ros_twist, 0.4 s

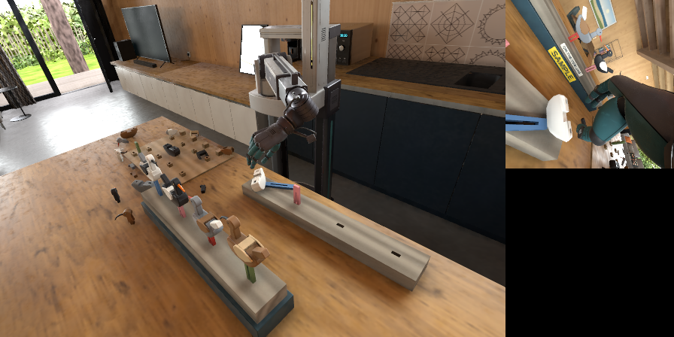R 595 353 1057, 21 -45 -87, 95 -10 28, 44, tips 15 18 122, 24 77 123, 7 77 123, -9 31 78, -18 33 70. Base. Camera 1155 899 1541, -59 -60 -54, -66 74 -11

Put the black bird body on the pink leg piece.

twist: {linear: {x: 0.004, y: -0.092, z: 0.130}, angular: {x: 0.11, y: 0.02, z: 0.03}}
gripper: {position: 0.044}
thumb: {thumb_x: 0.000, thumb_y: 0.000, thumb_z: 0.000}
index: {index_x: 0.000, index_y: 0.000, index_z: 0.000}
middle: {middle_x: 0.000, middle_y: 0.000, middle_z: 0.000}
ring: {ring_x: 0.000, ring_y: 0.000, ring_z: 0.000}
little: {little_x: 0.000, little_y: 0.000, little_z: 0.000}
cmd_vel: {linear: {x: 0.000, y: 0.000}, angular: {z: 0.000}}
